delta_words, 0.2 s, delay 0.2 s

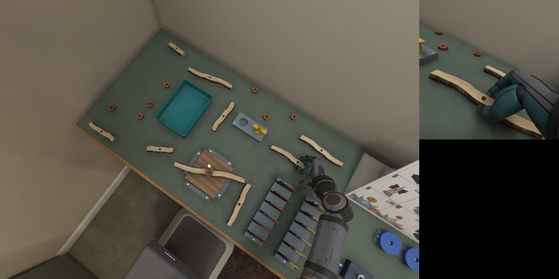R 334 716 77, -35 91 23, 56 0 83, 9, tips 13 24 104, 13 54 105, 6 37 56. Base. Camera 729, 0 97 23, 100 0 0

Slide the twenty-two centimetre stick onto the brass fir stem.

R left 30 up 69 away 29 ccw 3 close 9t500507498i501494498m500501498 B500500500
